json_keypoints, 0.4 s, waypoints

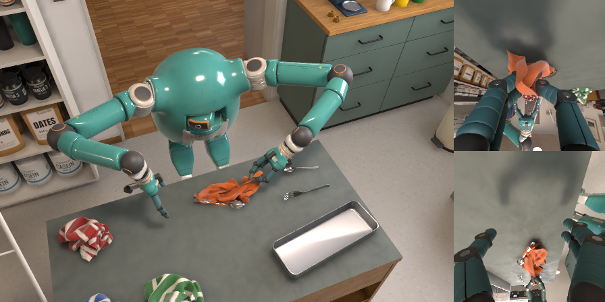R 454 -253 942, -1 26 -96, -100 3 2, 110, tips 0 -64 146, 12 63 147, -12 62 147. L 453 92 916, 1 -71 -70, 100 0 0, 0, tips 0 7 145, 12 -1 147, -12 -3 148. Base. Camera 1274 -280 2101, -62 20 -76, 31 95 -1
{"right": {"points": [455.6, -284.5, 1058.0, 519.4, -254.9, 941.1, 389.6, -250.7, 943.5], "thumb": [0.0, -64.4, 145.7], "index": [11.5, 62.8, 147.0], "middle": [-11.5, 62.4, 146.6]}, "left": {"points": [452.8, 177.6, 1000.3, 463.4, 91.9, 916.4, 443.4, 91.8, 916.3], "thumb": [0.0, 6.9, 144.7], "index": [11.5, -1.0, 146.8], "middle": [-11.5, -2.5, 147.5]}, "base": [0.0, 0.0, 0.000]}

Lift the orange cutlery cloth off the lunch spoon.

{"right": {"points": [454.7, -281.4, 1058.9, 518.9, -252.1, 941.9, 388.4, -248.0, 944.2], "thumb": [0.0, -64.7, 146.0], "index": [11.5, 63.2, 146.9], "middle": [-11.5, 62.5, 146.6]}, "left": {"points": [453.6, 195.0, 1006.4, 465.5, 109.9, 922.1, 445.5, 109.6, 921.9], "thumb": [0.0, -23.5, 123.9], "index": [11.5, 24.1, 130.2], "middle": [-11.5, 25.7, 129.2]}, "base": [0.0, 0.1, 0.000]}
